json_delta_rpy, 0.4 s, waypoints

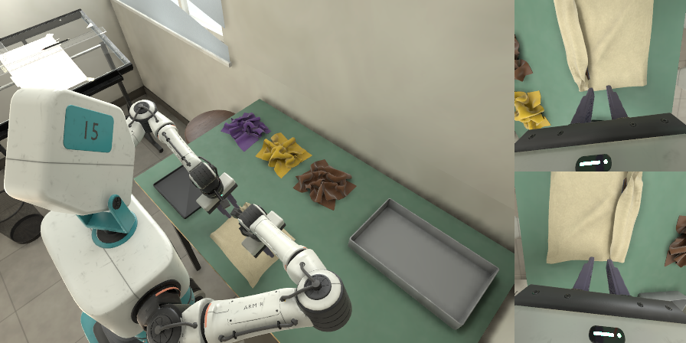R 405 -153 57, 25 0 -97, 97 1 25, 30. L 402 59 57, 26 0 -97, -97 -1 -26, 30. Base. Camera 82 -532 1025, 40 52 -76, 74 -67 -7

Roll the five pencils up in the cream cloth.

{"right": {"position": {"x": -39.4, "y": -3.2, "z": 0.3}, "rotation": {"roll": 0.1, "pitch": 5.0, "yaw": 0.0}, "grip": 0.28}, "left": {"position": {"x": -35.1, "y": -1.2, "z": 0.1}, "rotation": {"roll": -0.3, "pitch": 5.4, "yaw": 0.0}, "grip": 0.28}, "base": {"forward": -0.1, "left": 0.0, "turn_left": 0.0}}
